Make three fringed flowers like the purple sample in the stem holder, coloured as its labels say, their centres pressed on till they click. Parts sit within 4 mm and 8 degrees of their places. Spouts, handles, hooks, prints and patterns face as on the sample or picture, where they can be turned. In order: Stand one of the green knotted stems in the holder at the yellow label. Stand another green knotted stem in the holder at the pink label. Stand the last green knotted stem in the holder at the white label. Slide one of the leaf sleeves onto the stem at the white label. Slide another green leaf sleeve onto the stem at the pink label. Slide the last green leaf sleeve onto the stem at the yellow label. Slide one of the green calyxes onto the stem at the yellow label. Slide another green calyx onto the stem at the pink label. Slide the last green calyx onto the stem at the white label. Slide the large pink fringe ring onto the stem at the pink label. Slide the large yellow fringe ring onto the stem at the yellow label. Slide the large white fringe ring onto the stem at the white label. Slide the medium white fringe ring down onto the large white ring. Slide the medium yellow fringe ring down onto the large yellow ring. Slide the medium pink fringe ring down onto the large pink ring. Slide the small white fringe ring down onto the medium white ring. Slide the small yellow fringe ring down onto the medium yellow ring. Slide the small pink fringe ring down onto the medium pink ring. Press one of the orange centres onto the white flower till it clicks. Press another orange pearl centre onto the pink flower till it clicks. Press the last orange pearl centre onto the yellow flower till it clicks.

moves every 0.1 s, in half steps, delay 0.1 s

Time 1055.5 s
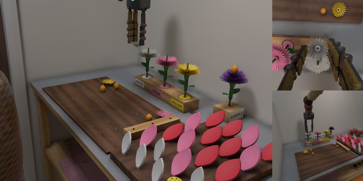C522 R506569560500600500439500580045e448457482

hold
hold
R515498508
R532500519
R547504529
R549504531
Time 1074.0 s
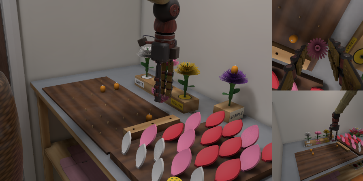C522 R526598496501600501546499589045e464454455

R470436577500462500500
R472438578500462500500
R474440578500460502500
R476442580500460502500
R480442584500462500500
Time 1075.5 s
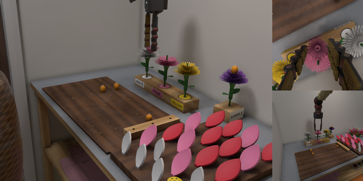C522 R520569539501600501484500599045e453452471

R500498498
R502498498
hold
hold
hold
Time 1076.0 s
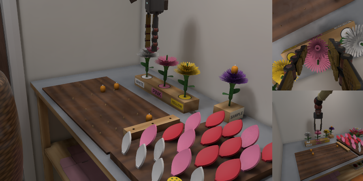C522 R520569539501600501484499599045e454452471

R518498500
R540500504
R558502506
R560504506
R548502503
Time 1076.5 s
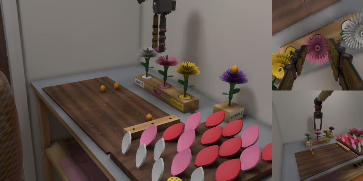C522 R529570541501600500484500599045e458457472

R528502501
R512504499
R502508498
R498512500
R498514500
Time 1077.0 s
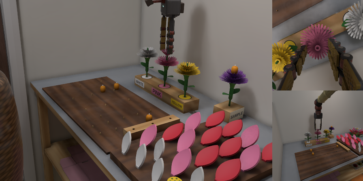C522 R535572541501600501484499599045e463463473

R496518500
R494518497
R494514497
R494506497500498500518
R496500500
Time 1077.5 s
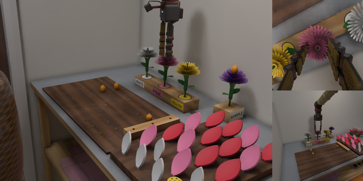C522 R534577541501600501484500599045e463465474

R498498498500500500500
R498498498
R498498498
hold
hold
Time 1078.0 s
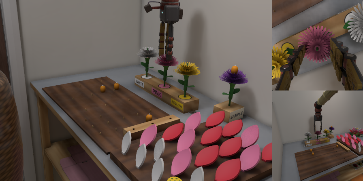C522 R534577541501600500483500599058e463465474

hold
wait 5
R496494498
hold
hold
R498498498
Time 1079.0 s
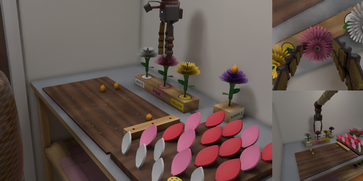C522 R534577541501600501483500599063e463465474

R496498498
R486496497
R468494495
R443494490
R419496490500498500500
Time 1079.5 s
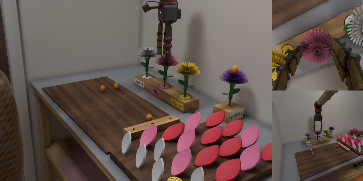C522 R531577541501600501483500599063e461463474

R400506490500494500500
R396514494500492500472
R396526498500490502500
R399536502500490502500
R405546505498490502500
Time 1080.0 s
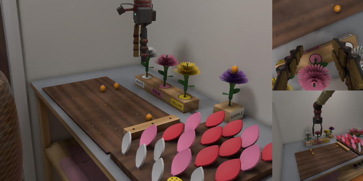C522 R507580540501600501478499598063e449452473

R409550507500490502500
R413556509500490502500
R415560510500490502500
R423560510500490500500
R431556507502492500500
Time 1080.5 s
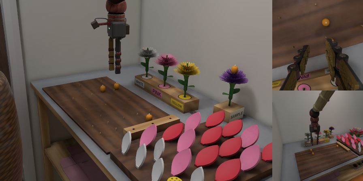C522 R484595542500600500470500595035e440453479

R449540503
R470524499
R486508499
Re506508517
hold
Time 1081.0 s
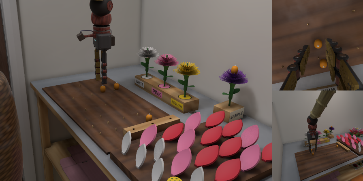C522 R472605544501600500466500594035e436457483

hold
R502510500
R504524500
R502534498
R502530498
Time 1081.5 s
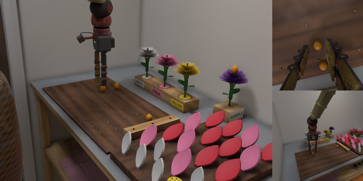C522 R472607544500600500466500594035e437459484

R500520498
R500508498
hold
hold
R500496498500500500476
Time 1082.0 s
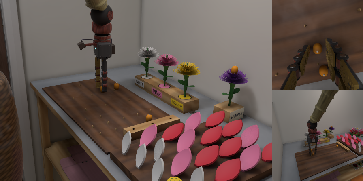C522 R473613544500600500466500594035e438462486

hold
hold
hold
hold
hold
hold
